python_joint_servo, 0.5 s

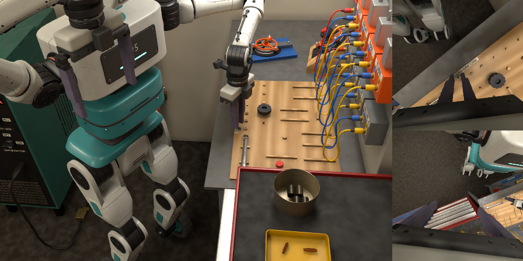R joints 159 42 -116 95 -39 110 -130, 330 -230 450, 0 0 -100, 0 100 0, 128. L joints 86 64 -100 131 79 -81 70, 330 243 41, 0 0 -100, -3 100 0, 21. Torso joints 392. Base. Camera 944 -629 954, -51 55 -66, 77 63 -7
right.servo_j([2.780, 0.730, -2.025, 1.655, -0.682, 1.925, -2.262])
right.gripper.move(0.128)
left.servo_j([1.499, 1.110, -1.751, 2.289, 1.387, -1.412, 1.225])
left.gripper.move(0.021)
torso.move(0.392)
base.move(0.000, 0.000, 0.000)

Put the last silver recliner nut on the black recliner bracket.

left.servo_j([1.462, 1.104, -1.769, 2.272, 1.342, -1.382, 1.222])
